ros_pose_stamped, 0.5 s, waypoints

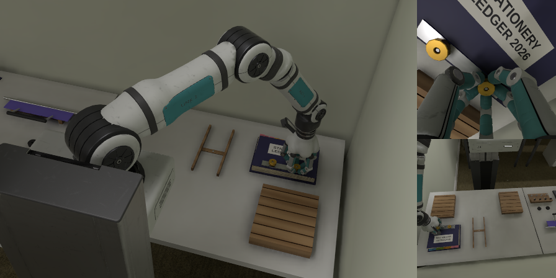R 563 -388 54, 0 1 -100, -15 -99 -1, 20, tips 0 -18 146, 17 -6 147, 11 14 147, -11 14 147, -17 -7 147. Base. Camera -487 -351 1135, 70 18 -69, 27 -96 2
pose: {position: {x: 0.5632, y: -0.3876, z: 0.0537}, orientation: {x: -0.997, y: 0.074, z: 0.000, w: 0.003}}
gripper: {position: 0.0203}
thumb: {thumb_x: 0.0000, thumb_y: -0.0182, thumb_z: 0.1461}
index: {index_x: 0.0172, index_y: -0.0062, index_z: 0.1465}
middle: {middle_x: 0.0106, middle_y: 0.0144, middle_z: 0.1471}
ring: {ring_x: -0.0114, ring_y: 0.0145, ring_z: 0.1466}
little: {little_x: -0.0171, little_y: -0.0066, little_z: 0.1471}
base: {forward: 0.0000, left: 0.0000, turn_left: 0.000}

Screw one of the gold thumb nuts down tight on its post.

pose: {position: {x: 0.5631, y: -0.3883, z: 0.0545}, orientation: {x: -0.833, y: 0.554, z: 0.001, w: 0.000}}
gripper: {position: 0.0057}
thumb: {thumb_x: 0.0000, thumb_y: -0.0102, thumb_z: 0.1419}
index: {index_x: 0.0052, index_y: -0.0004, index_z: 0.1396}
middle: {middle_x: 0.0026, middle_y: 0.0034, middle_z: 0.1401}
ring: {ring_x: -0.0044, ring_y: 0.0045, ring_z: 0.1406}
little: {little_x: -0.0041, little_y: 0.0004, little_z: 0.1391}
base: {forward: 0.0000, left: -0.0002, turn_left: 0.000}
